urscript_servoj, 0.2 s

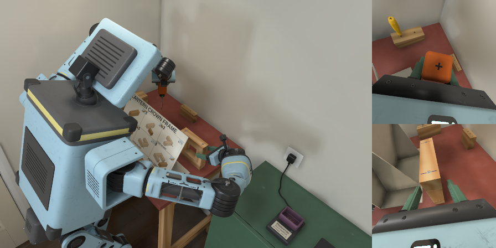R joints 103 56 -104 86 -26 54 -94, 512 -209 113, -1 86 -50, 100 1 0, 64. L joints 144 14 -117 94 -90 96 -55, 541 152 300, 37 52 -77, 82 -58 0, 42. Torso joints 460. Base. Camera -239 -782 1072, 55 52 -65, 73 -67 8
servoj([1.7905, 0.9802, -1.8109, 1.5069, -0.4605, 0.9480, -1.6388]) # right
rq_move(106) # right
servoj([2.5160, 0.2510, -2.0359, 1.6478, -1.5704, 1.6740, -0.9551]) # left
rq_move(158) # left
set_torso([0.460])
set_base([0.000, 0.000, 0.0000])

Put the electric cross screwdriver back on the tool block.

servoj([1.8255, 1.0330, -1.8021, 1.4961, -0.4600, 1.0216, -1.6215]) # right
servoj([2.5088, 0.3335, -2.0949, 1.6501, -1.5666, 1.6978, -0.8958]) # left
rq_move(181) # left
set_base([0.000, 0.000, -0.0001])
